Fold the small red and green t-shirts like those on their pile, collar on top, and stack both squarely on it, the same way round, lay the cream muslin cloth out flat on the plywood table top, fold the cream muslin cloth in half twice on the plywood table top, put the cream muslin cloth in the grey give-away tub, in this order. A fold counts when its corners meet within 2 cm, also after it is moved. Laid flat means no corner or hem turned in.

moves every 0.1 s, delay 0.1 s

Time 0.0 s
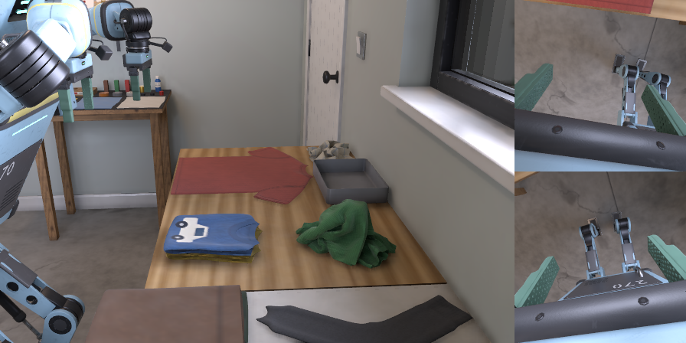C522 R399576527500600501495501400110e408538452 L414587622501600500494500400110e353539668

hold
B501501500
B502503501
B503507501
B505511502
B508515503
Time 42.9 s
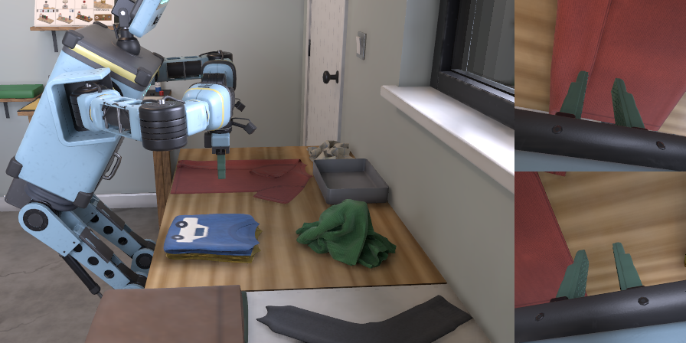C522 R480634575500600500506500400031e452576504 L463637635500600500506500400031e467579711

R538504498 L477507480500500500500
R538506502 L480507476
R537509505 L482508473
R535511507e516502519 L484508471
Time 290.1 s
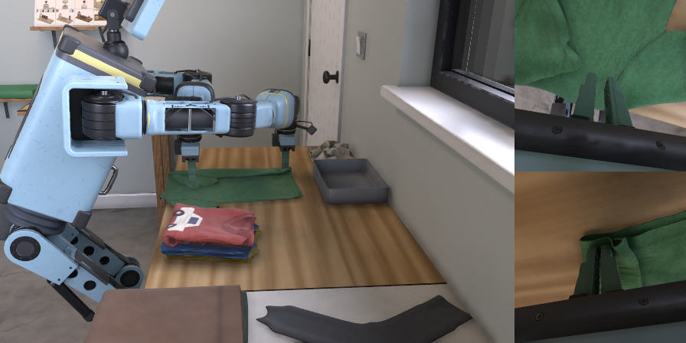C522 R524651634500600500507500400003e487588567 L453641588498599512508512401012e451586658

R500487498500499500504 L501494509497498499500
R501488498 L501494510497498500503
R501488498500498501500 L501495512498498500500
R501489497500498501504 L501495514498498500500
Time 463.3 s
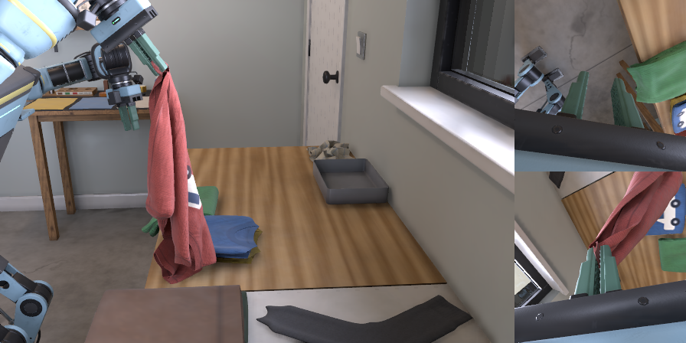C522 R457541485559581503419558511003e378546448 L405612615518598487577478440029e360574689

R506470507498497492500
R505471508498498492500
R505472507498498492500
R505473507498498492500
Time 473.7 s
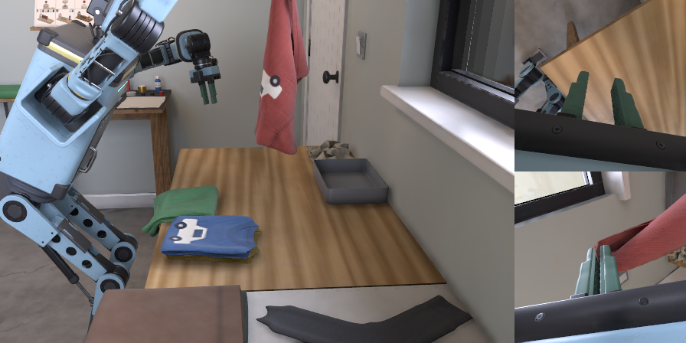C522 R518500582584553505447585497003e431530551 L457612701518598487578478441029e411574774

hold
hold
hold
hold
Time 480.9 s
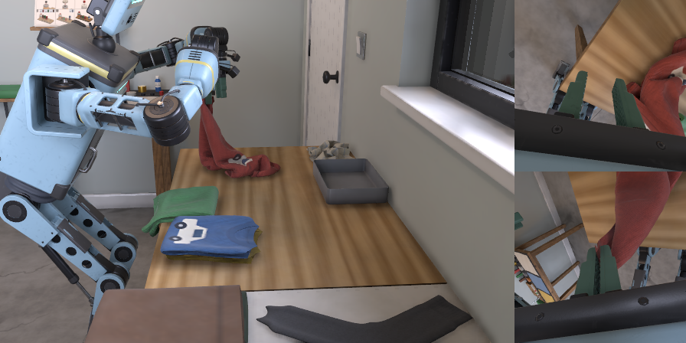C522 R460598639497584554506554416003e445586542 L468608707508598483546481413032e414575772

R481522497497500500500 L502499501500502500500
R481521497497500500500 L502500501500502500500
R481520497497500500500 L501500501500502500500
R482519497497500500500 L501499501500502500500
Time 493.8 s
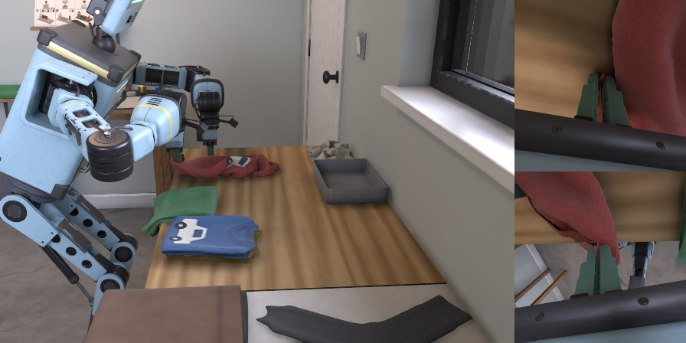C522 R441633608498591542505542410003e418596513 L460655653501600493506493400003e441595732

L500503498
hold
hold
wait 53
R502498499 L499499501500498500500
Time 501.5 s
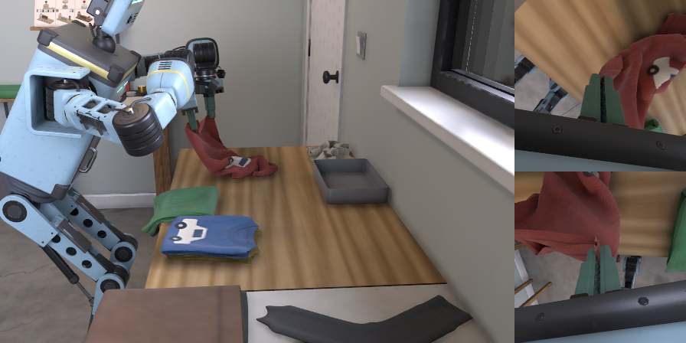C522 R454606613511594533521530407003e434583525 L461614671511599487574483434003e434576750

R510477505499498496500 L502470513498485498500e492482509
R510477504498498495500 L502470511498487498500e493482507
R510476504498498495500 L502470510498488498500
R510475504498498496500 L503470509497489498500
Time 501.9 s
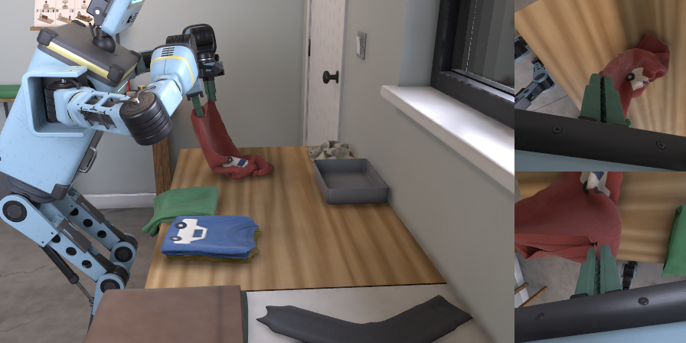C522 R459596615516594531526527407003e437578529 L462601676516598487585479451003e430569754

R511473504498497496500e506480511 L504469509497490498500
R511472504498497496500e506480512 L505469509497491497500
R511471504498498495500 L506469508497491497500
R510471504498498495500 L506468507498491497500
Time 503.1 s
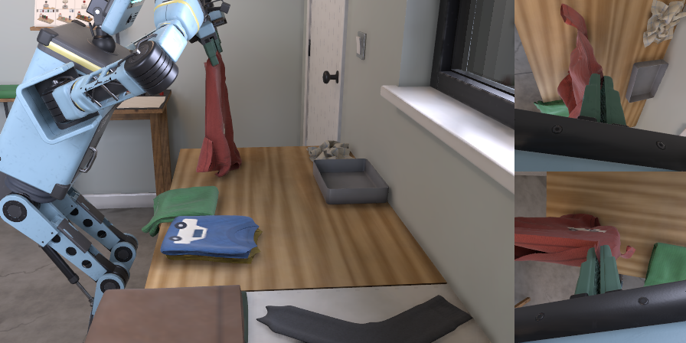C522 R471559619531592526538513409003e439550542 L469560685533593485593465490003e423547754

R507473501499498495500 L504472503499496496500
R506473501499499495500 L503472503499497496500
R505473501499499496500 L503473503499497497500
R505473502499499496500 L503474503499497497500
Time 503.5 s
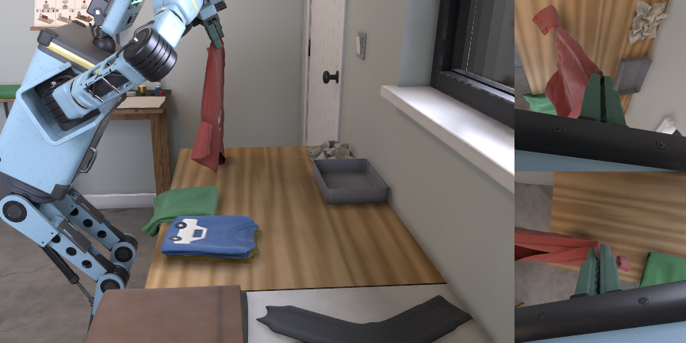C522 R473547620536590525541509409003e438544547 L471548686539591485592460495003e421542751

R505475501499499496500 L503475502499497497500
R505476501498499496500 L503475502499497497500
R505476500498499496500 L503476502499497497500
R504477501499499496500 L503478502499497497500
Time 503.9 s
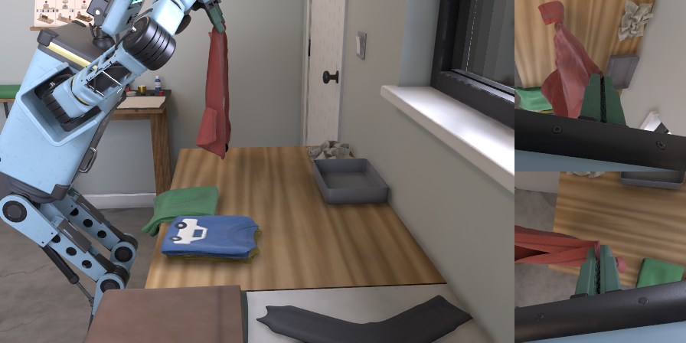C522 R475536620541588524543505410003e437538551 L472538687543589485590457500003e420537748

R504478501499499496500 L502479501499497497500
R503479500499499497500 L502480501499497497500
R503482500499499497500 L502482501499498498500
R502489500 L501489501
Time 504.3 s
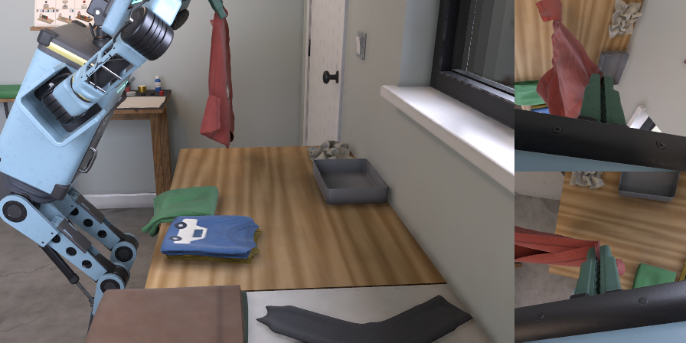C522 R477527621544586524544502410003e435533555 L473529687547587485588453504003e419533745

L501496500
hold
hold
hold
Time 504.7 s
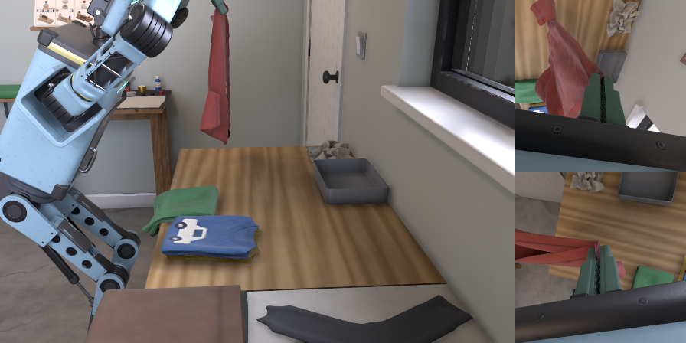C522 R477526621545586523544501410003e435533556 L473528687547587485588453504003e419532744

hold
hold
B498501500
B490501500
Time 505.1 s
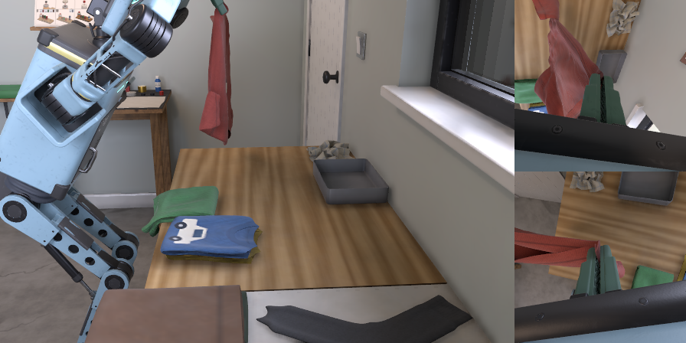C522 R477526621545586524544501410003e434533556 L473528687547587485588453504003e419532744

B478502499
B464503499
B453503499
B445504499
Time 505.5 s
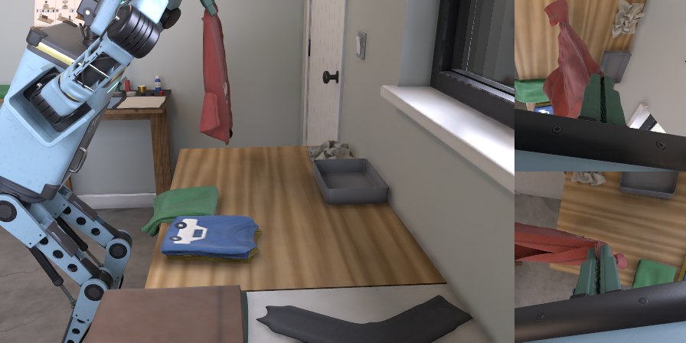C522 R463526621545586523544501410003e420533556 L460528687547587485588453504003e405532744

B440504499
B437505498
B438505498
R499499500 B442504498
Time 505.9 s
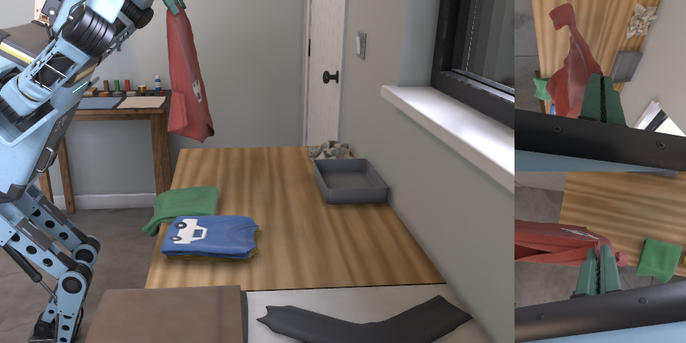C522 R436526620545586523544501410003e393533556 L433528687547587485588453504003e379532744

B448503499
B458503499
B470503499
B483501500
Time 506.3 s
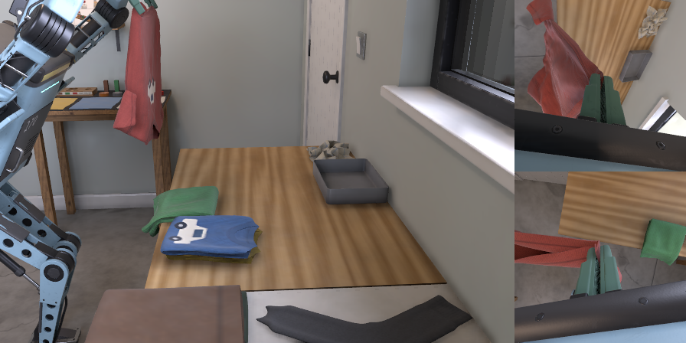C522 R416526620545586523543501410003e374533556 L413527687547587485588453503003e360532744

hold
hold
hold
hold
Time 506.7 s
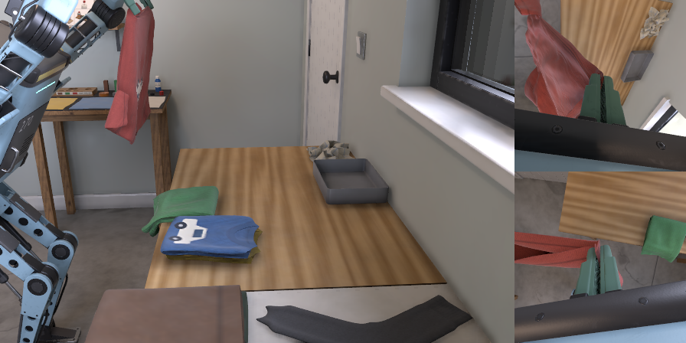C522 R416526620545586523544501410003e373533556 L413528687547587485588453504003e359532744

hold
hold
L500500500
hold
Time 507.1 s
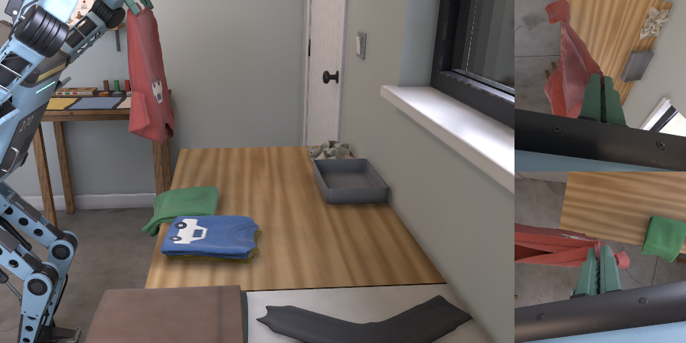C522 R415526620545586523544501410003e373533556 L412528687547587485588453504003e359532744

hold
hold
hold
hold
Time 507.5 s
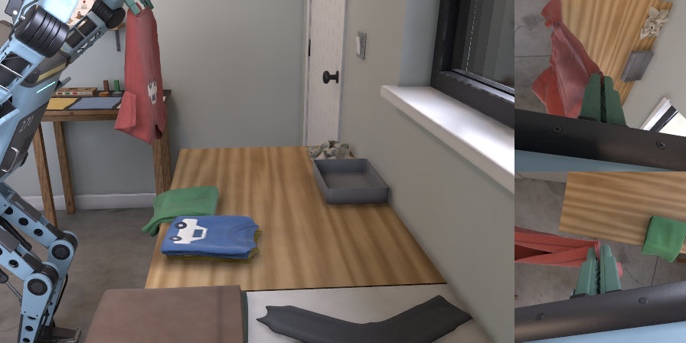C522 R415526620545586523544501410003e373533556 L412528687547587485588453504003e359532744

hold
R500500500 L500500500
hold
hold
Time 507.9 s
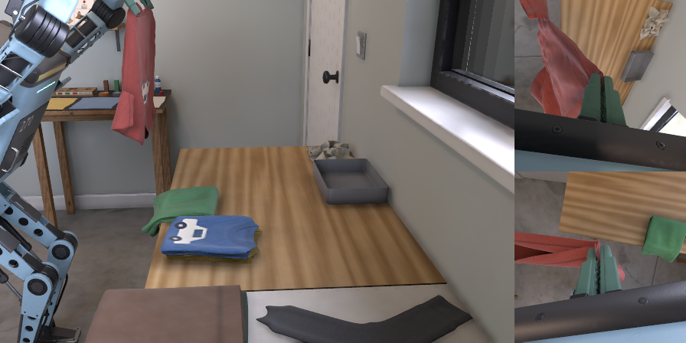C522 R415526620545586523544501410003e373533556 L412528687547587485588453504003e359532744

hold
hold
hold
hold
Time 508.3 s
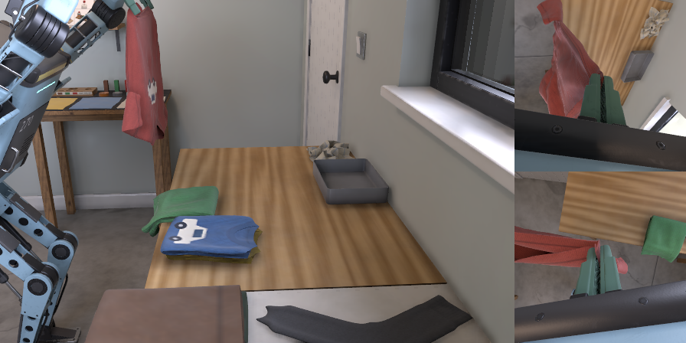C522 R415526620545586523544501410003e373533556 L412528687547587485588453504003e359532744

hold
hold
hold
R500508499500500501500 L499508500500500501500
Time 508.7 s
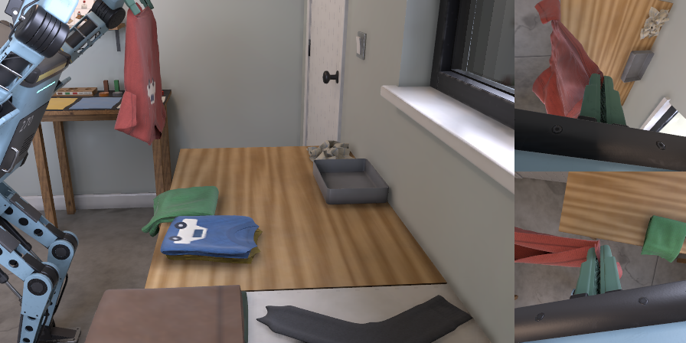C522 R415526620545586523544501410003e373533556 L412528687547587485588453504003e359532744

R499515498500500502500 L499515499500500502500
R499520498499500503500 L499519499500499503500
R499521498499500503500 L499521499500499503500
R500522497500499503500 L498522499500500503500
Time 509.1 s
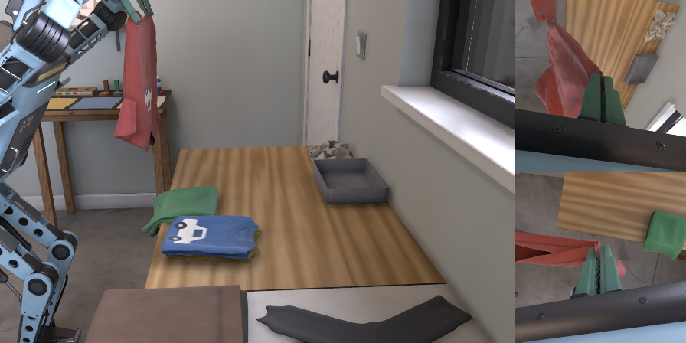C522 R415534620542588523543502410003e374537553 L412536686544589485590456504003e360536747

R500523497500499503500 L498523499500500503500
R499524497499500503500 L499524498500500503500
R499525498499500503500 L499525498499499504500
R499526498500500504500 L499526499499499504500
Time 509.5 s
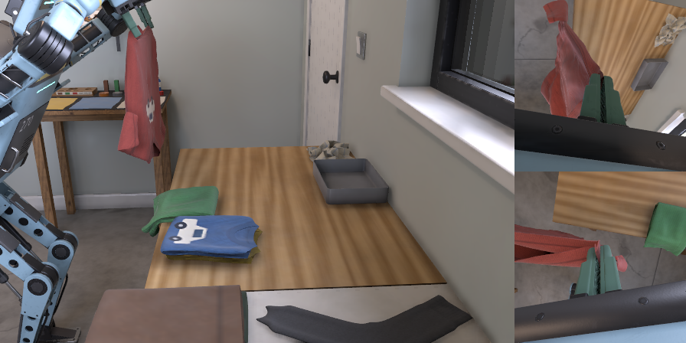C522 R415544619538590523544504410003e376543549 L411546685539591485592461505003e362541750

R499527497500500504500e499509488 L499527500500500504500
R499529497499499504500e496505487 L499528499500500504500
R498529498499499504500e499508490 L499528498500499504500
R498530498500500505500e501513490 L499529499500499504500
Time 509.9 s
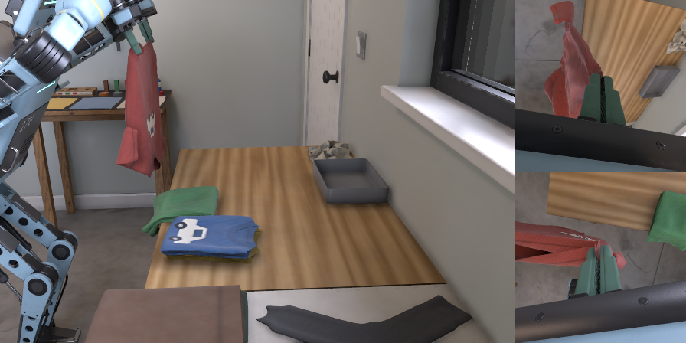C522 R414557618532592522544506410003e376547544 L410558685534593485594466505003e363547752

R499531498500500505500 L499531500500500504500
R500532498499500504500 L499532500499500504500
R499532499499500504500 L499532500499499505500
R499532500499500504500 L499532500500499505500e501513506
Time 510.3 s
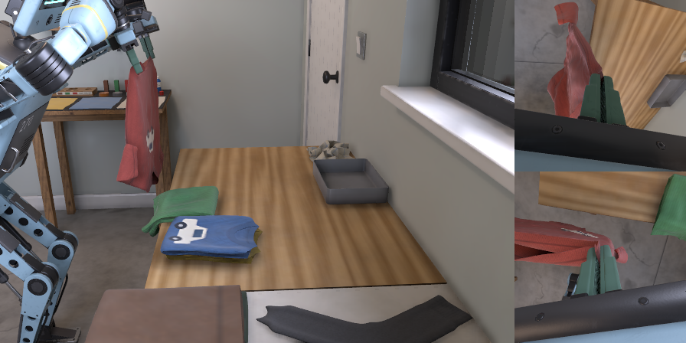C522 R414571617526594522543509410003e377554540 L410572685528595484596473506003e365554755

R499533499500499504500 L500533500500500504500e500512506
R500534499500499504500 L500534500500500504500
R500535499499500504500 L500535500500500504500
R500535500499500504500 L500534500500500503500
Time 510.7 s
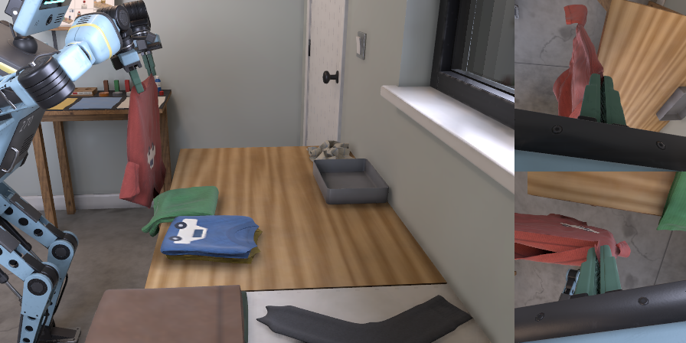C522 R414585617520595522543511410003e378562538 L410587684522596484597478506003e365561758

R500536500500500504500 L501535501500500503500
R501535500500500503500 L501535501500500504500
R501535500500500503500e500514495 L501535500499500504500
R501534500500500504500e501517498 L501534500499500504500e500511502
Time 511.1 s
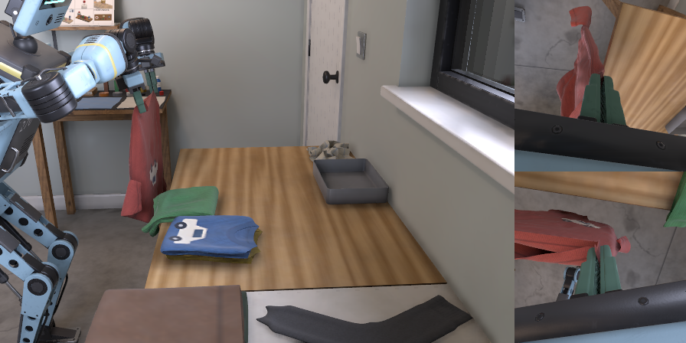C522 R414601617515596522542514410003e379569536 L410602684517597484598484506003e366569759

R501534500499500504500e502521499 L502534501500500503500e501516503
R501534500499500504500 L502532500500500503500e503517499
R502533500500500504500 L502532500500500504500e502516500
R503529500500500503500 L503529500500500504500
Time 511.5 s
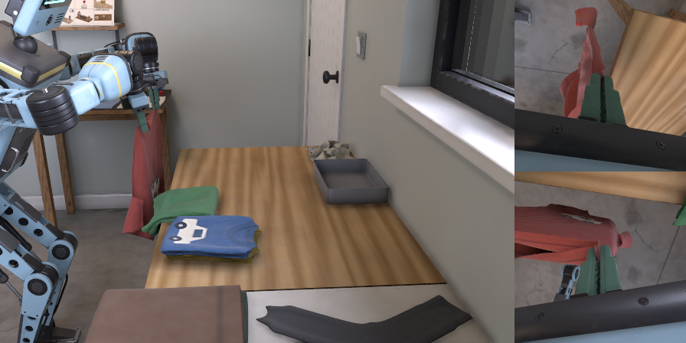C522 R415616617509597521541516410003e380577536 L411617684512598483599489506003e367575760

R504530499499500504500 L504531501500500504500
R507530500500500505500 L508530501499500505500
R511530501500500505500 L512530501499500505500
R515528501499500505500 L516527501500500505500
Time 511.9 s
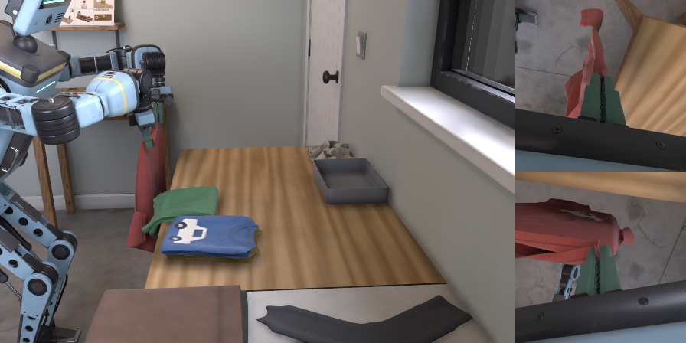C522 R418629617503598521540518410003e381584538 L414630685505598483600496506003e368582758

R518525501499500505500 L518524501500500505500
R519519501500500505500 L519518501500499505500
R519513501500500504500 L519513501499499504500
R520509501500500503500 L519508501499500503500
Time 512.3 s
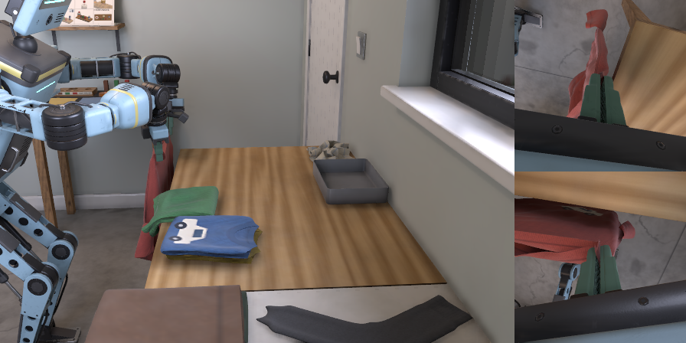C522 R426637618495598520539521410003e384588544 L422638685498598482600503506003e372586752

R520507502500500502500 L520507501500500503500
R521506502500500502500 L521505501500500502500
R522504501500500502500 L522505501500500502500
R522503501500500502500 L522503502500500502500
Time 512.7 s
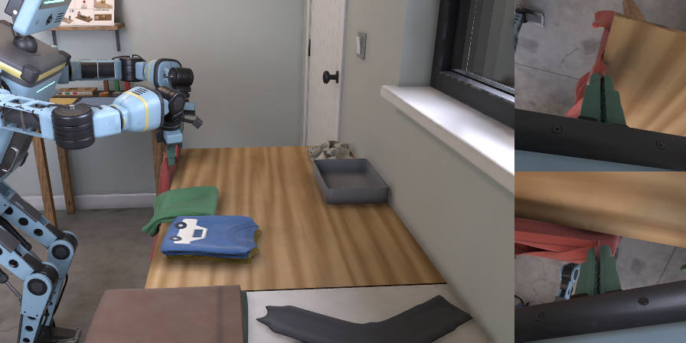C522 R435640618492597521538522410003e387589551 L431641686494598482600507506003e376587746

R522502502499500502500 L521502501500500502500
R522502502 L521501501
R520501501500500501500 L519501501500500501500
R512500500 L512500501
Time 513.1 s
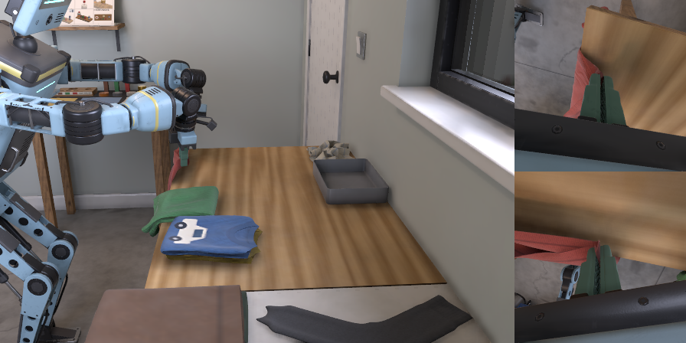C522 R445641619489597520537523410003e390589560 L441642686491598482599510506003e380587737

hold
hold
R499500500
hold
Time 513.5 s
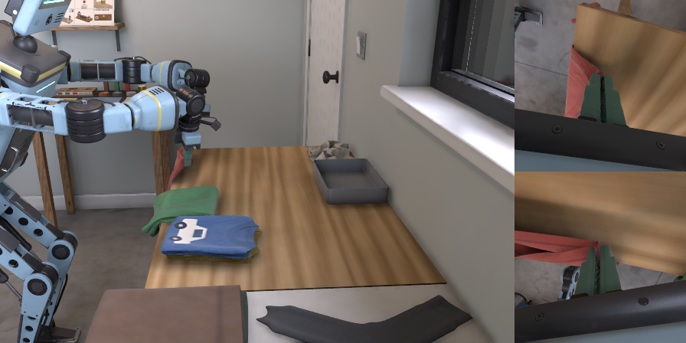C522 R445641619489597520537523410003e390589561 L441642686491598482599510506003e380587736

hold
L501500500
hold
hold
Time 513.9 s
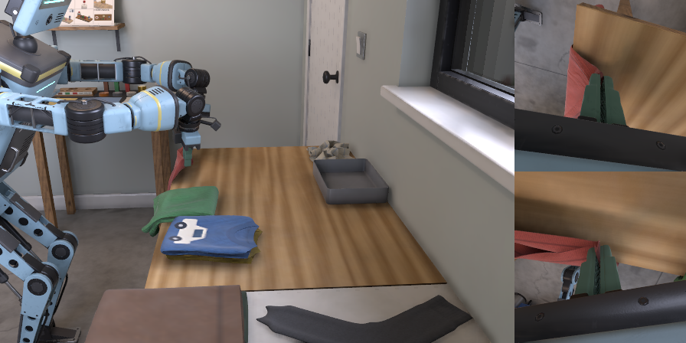C522 R445641619489597520537523410003e390589561 L441642686491598482599510506003e380587736

hold
hold
hold
hold
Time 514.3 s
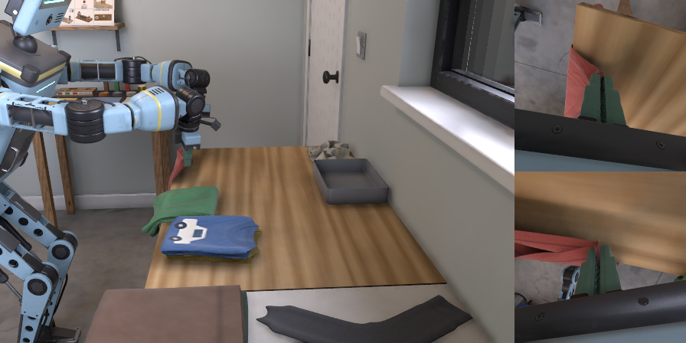C522 R445641619489597520537523410003e390589561 L441642686491598482599510506003e380587736

hold
hold
hold
hold
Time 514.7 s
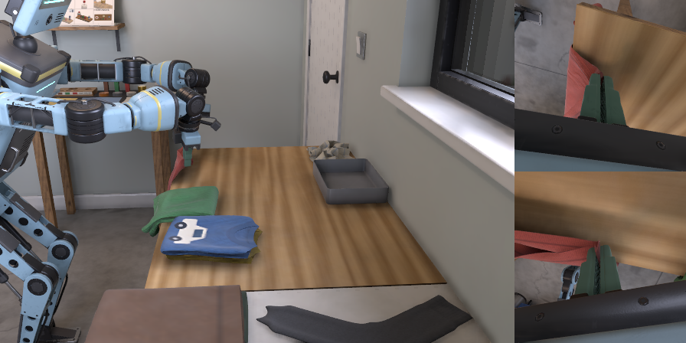C522 R445641619489597520537523410003e390589561 L441642686491598482599510506003e380587736

hold
hold
hold
hold
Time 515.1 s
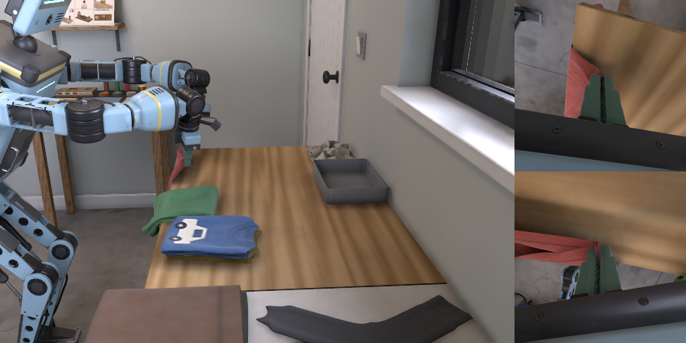C522 R445641619489597520537523410003e390589561 L441642686491598482599510506003e380587736

hold
hold
hold
hold
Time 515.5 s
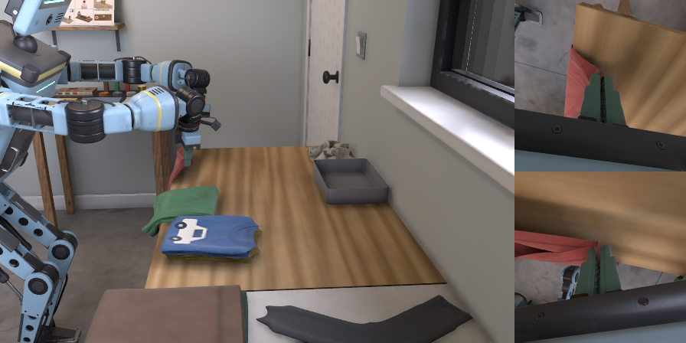C522 R445641619489597520537523410003e390589561 L441642686491598482599510506003e380587736

hold
hold
B502500500
B508500500
B520500500
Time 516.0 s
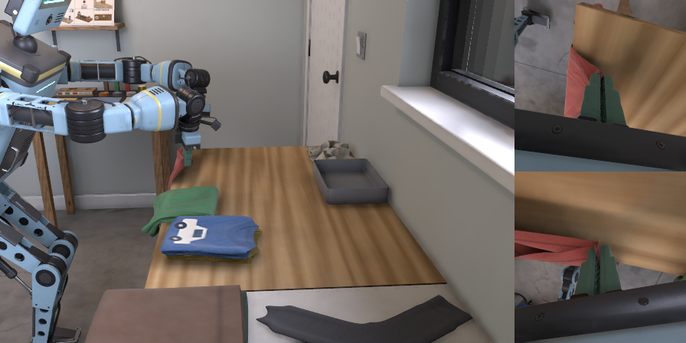C522 R446641619489597520537523410003e391589561 L442642686492598482599510506003e382587736

B533500500
B544500500
B553500499
B559500499
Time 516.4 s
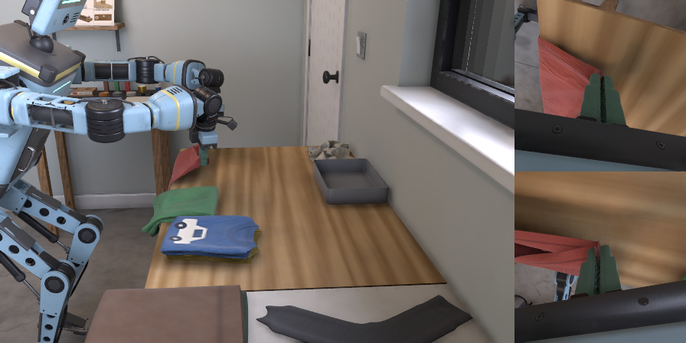C522 R464641620489597520537523410003e409589562 L460642687491598482599510506003e399587737

B563500500
B564501500
B563501500
B559500499
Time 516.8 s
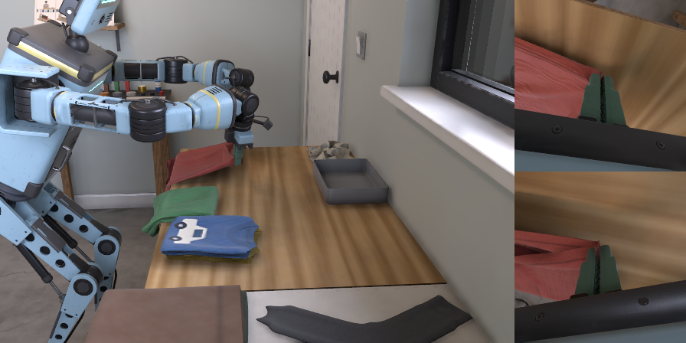C522 R491641621489597520537523410003e436589563 L488642689491598482599510506003e427587739

B552500500
B544500500
B533500500
B521500499
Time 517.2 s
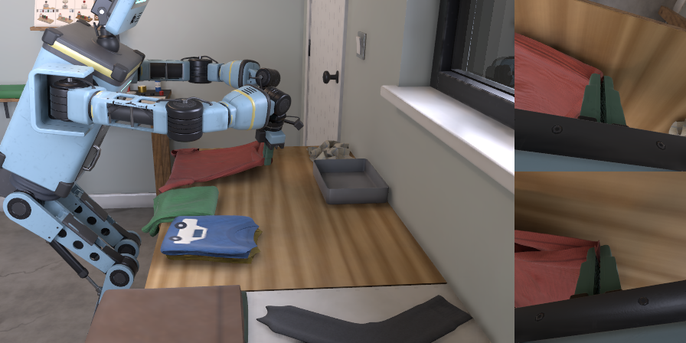C522 R512641622489597520537523410003e456589564 L508642690491598482599510506003e447587740

B509500500
L498498500
hold
hold
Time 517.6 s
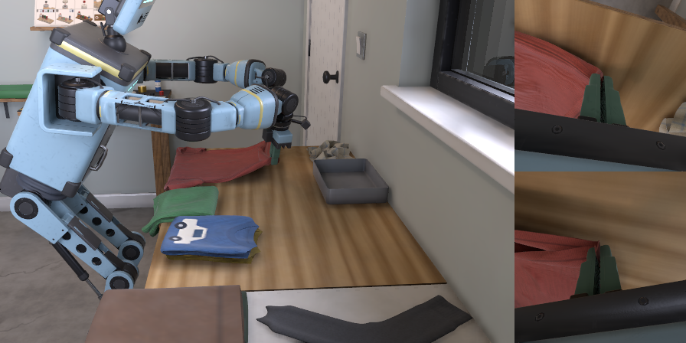C522 R513641622489597520537523410003e458589565 L509642690491598482599510506003e449587740

hold
hold
hold
hold
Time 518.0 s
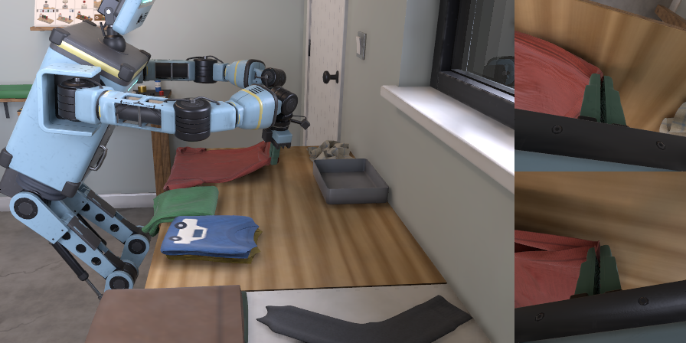C522 R513641622489597520537523410003e458589564 L510642690491598482599510506003e449587740

L500500500
hold
hold
hold
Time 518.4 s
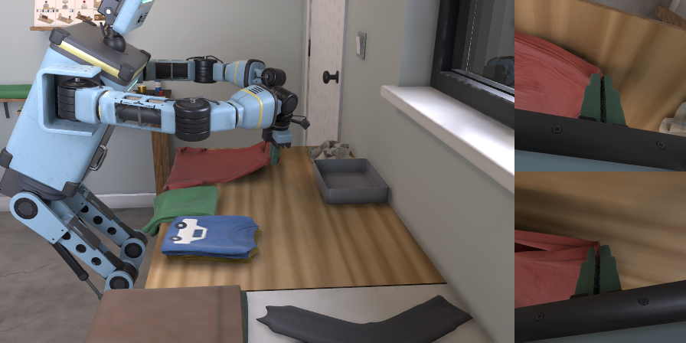C522 R513641622489597520537523410003e458589564 L510642690491598482599510506003e449587740

hold
R500503500499501502500 L500503500500500501500
R501505500498503503500 L500505500500500503500
R501508500498504505500 L501507501501500505500
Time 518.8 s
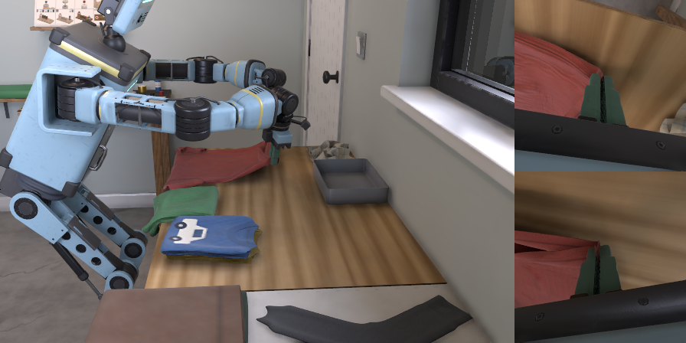C522 R513642623487597519535523409003e459589566 L510643690489598482599512506003e449588739

R501509500498504506500 L501508500501501505500
R502510500498505507500 L501509500501501506500
R502509500497505506500 L501510500500500506500
R501509500497505506500 L501509500500500506500
